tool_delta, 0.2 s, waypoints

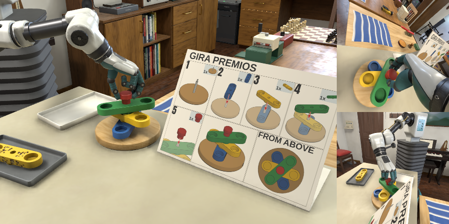R -127 411 947, 0 100 0, 95 0 30, 29, tips 14 25 124, 24 69 125, 6 69 125, -10 41 58, -21 41 53. Base. Camera 544, 0 44 90, 100 0 0

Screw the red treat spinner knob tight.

R500500499500500555485t504529490i498485496m499487495r499501499l500501499 B500500500
